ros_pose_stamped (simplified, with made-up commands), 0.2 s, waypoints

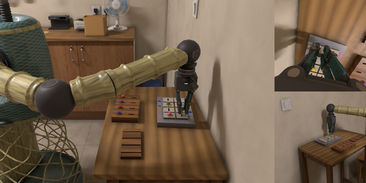R 883 -8 78, 0 0 -100, -96 -29 0, 14. Camera 1008 -863 571, -31 84 -45, 94 35 0
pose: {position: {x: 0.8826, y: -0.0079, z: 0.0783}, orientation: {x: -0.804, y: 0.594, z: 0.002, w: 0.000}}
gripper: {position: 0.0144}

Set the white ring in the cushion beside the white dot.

pose: {position: {x: 0.8838, y: -0.0077, z: 0.0699}, orientation: {x: -0.804, y: 0.595, z: 0.001, w: 0.000}}
gripper: {position: 0.0086}
